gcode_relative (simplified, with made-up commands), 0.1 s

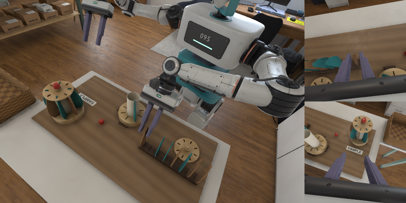R 481 -375 282, 52 26 -81, 44 -90 0, 56. L 555 79 143, 55 14 -82, 23 -97 0, 24. Base. Camera 792 270 656, -53 -41 -75, -70 70 11

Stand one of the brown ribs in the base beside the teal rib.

T2 G91 G1 X0.0 Y0.0 Z0.0 A0.0 B0.0 C0.0 S0.2
